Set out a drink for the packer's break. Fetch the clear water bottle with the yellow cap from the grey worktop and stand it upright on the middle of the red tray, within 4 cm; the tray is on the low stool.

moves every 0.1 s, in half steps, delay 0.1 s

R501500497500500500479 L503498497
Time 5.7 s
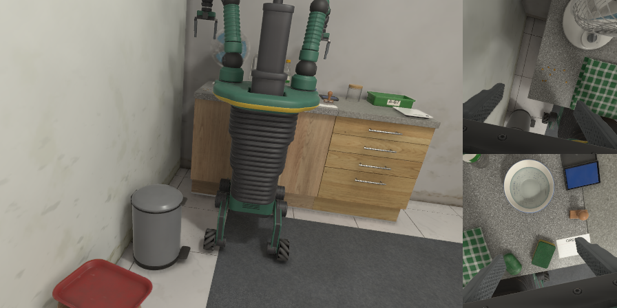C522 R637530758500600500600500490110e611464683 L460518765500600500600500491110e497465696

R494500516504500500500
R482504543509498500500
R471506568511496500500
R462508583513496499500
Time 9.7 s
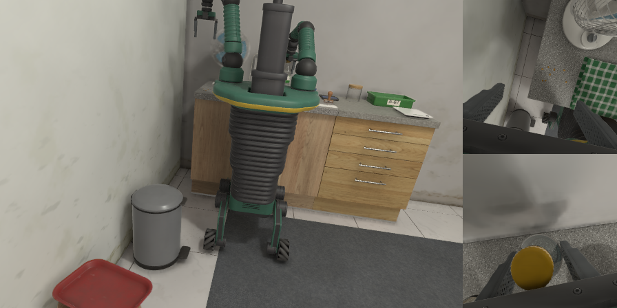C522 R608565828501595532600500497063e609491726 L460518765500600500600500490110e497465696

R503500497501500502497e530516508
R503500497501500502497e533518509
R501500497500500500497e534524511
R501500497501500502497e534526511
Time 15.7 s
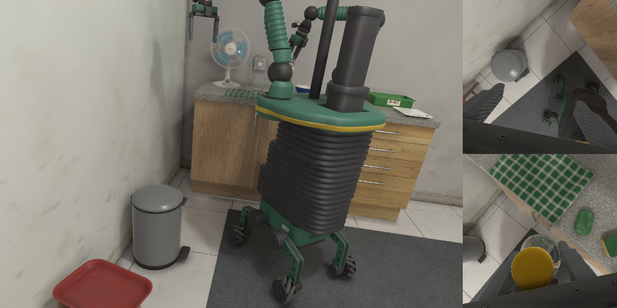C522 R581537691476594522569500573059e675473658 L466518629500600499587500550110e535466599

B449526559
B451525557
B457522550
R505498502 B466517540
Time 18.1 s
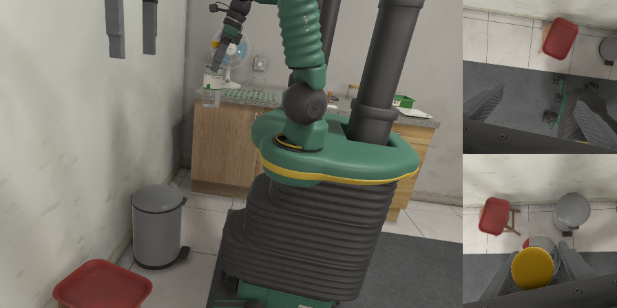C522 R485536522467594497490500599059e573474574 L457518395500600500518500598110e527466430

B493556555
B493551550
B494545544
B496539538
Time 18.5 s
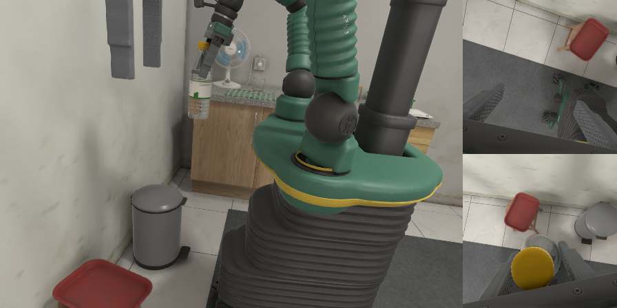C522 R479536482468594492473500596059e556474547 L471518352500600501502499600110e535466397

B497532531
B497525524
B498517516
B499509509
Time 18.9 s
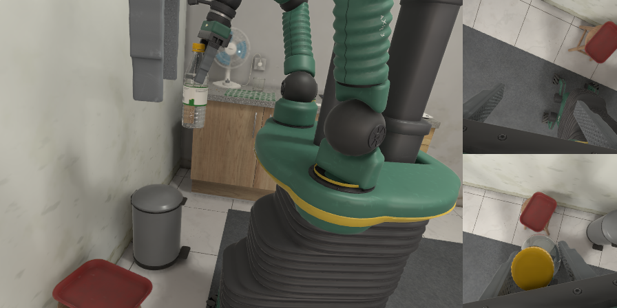C522 R478536460469594489465500594059e549474531 L482518330500600500493500600110e543466379

hold
hold
hold
hold
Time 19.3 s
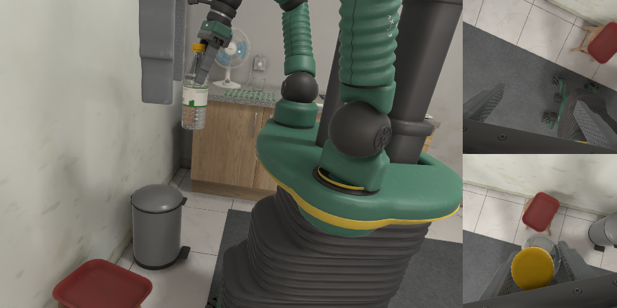C522 R478536459469594488464500593059e548474528 L484518329500600500492500600110e544466376

R505498496500500500500
hold
hold
hold
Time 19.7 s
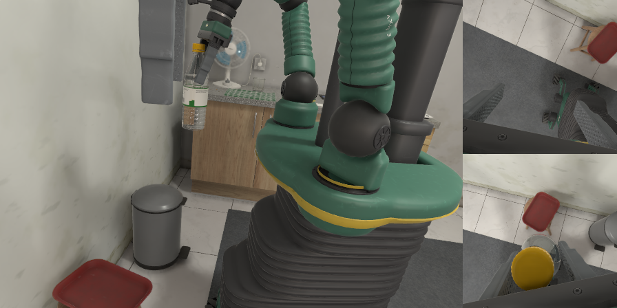C522 R478536458469594488464500593059e548474528 L484518328500600500492500600110e544466376

hold
R490528498
R476558491
R465580490
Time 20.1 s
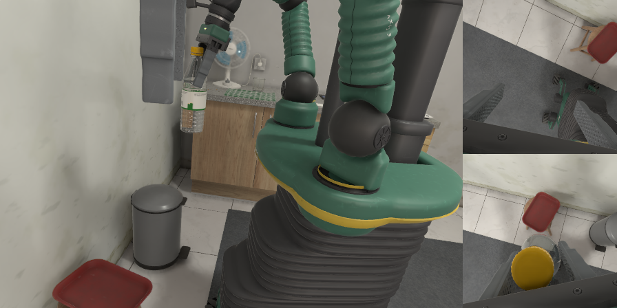C522 R476540458469594488464500593059e547473527 L484518328500600500492500600110e544466376

R461590487
R461594487
R461594487
R459594488
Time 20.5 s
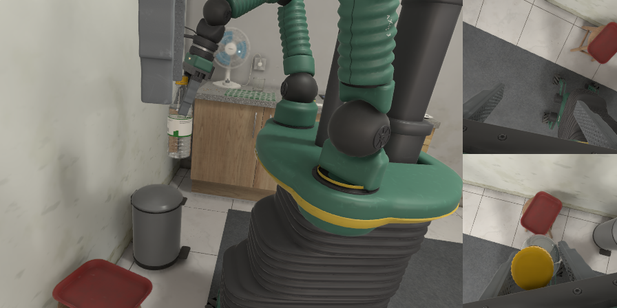C522 R467560455470595488464500593059e541470517 L484518328500600500492500600110e544466376

R459592488e431504448
R457590487e417522467
R459592486
R459594488
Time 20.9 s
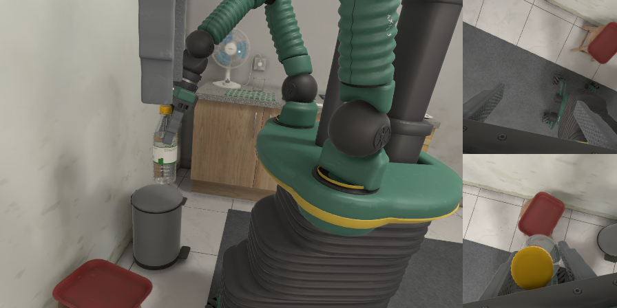C522 R458580452470595488464500593059e526470507 L484518328500600500492500600110e544466376

R461596487
R461596487e415556477
R461594487
R459594488
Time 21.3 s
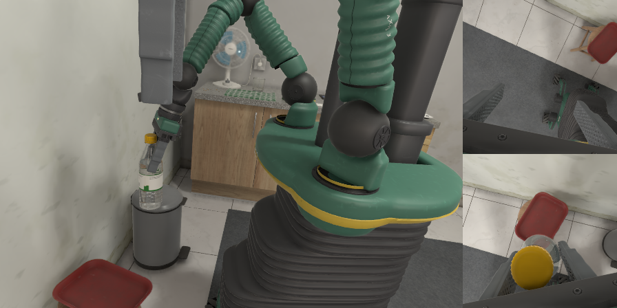C522 R449601449470595488464500593059e507481501 L484518328500600500492500600110e544466376

R459594488
R459594488
R459594488e442582478
R461596487
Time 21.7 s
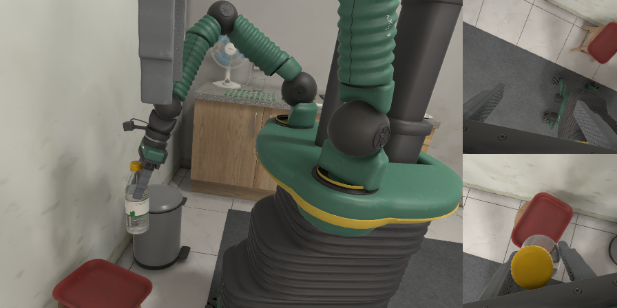C522 R439621446470595488464500593059e493495494 L484518328500600500492500600110e544466376

R459596488
R459592488
R462590489
R467578491500500500500
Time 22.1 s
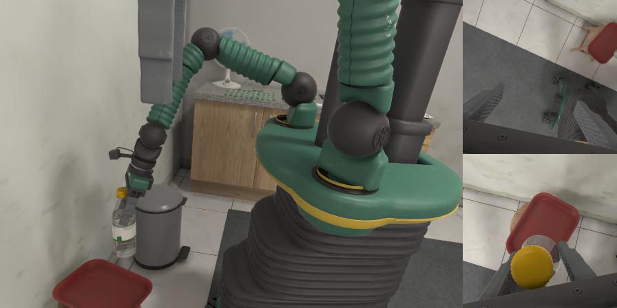C522 R430642443470595488464500593059e483514489 L484518328500600500492500600110e544466376

R474562492
R485534496
hold
hold
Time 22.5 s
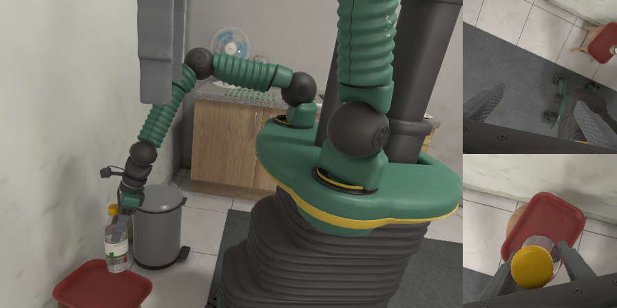C522 R425653441470595488464500593059e479528486 L483518328500600500492500600110e544466376

hold
hold
hold
R500498500
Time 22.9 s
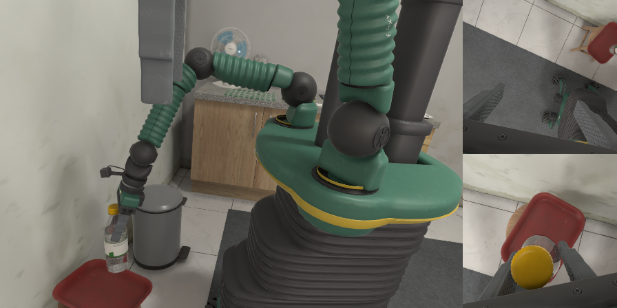C522 R425653441470595488464500593059e479528486 L484518328500600500492500600110e544466376

hold
R500500500
hold
R503498501
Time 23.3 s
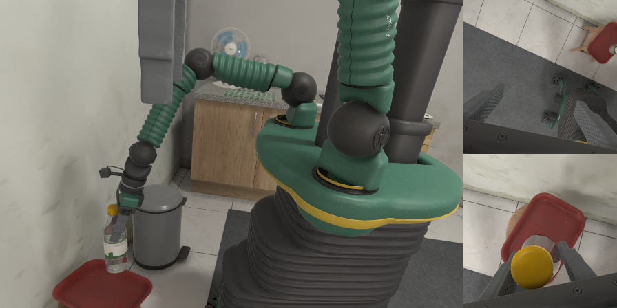C522 R425653441470595488464500593059e479528486 L484518328500600500492500600110e544466376

hold
R490504498
R466518489
R457540487e494574501
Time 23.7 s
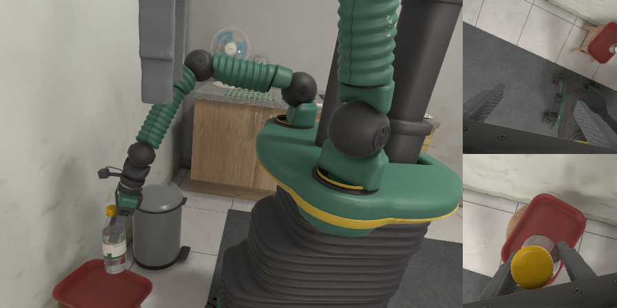C522 R423654440470595488464500593059e479529486 L484518328500600500492500600110e544466376

R462558489
R475566494
R489562496
R497552499499500503500
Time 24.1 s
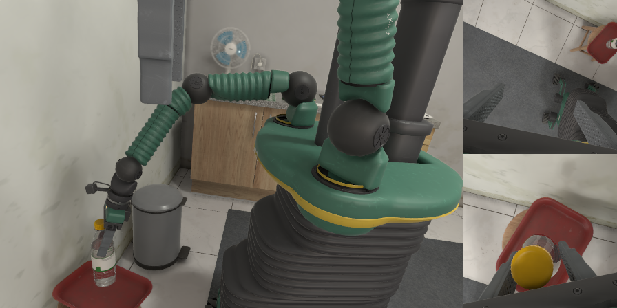C522 R416667438470595489464500593059e479546484 L484518328500600500492500600110e544465376

R501542502
R503530501
R502520499
R502510499
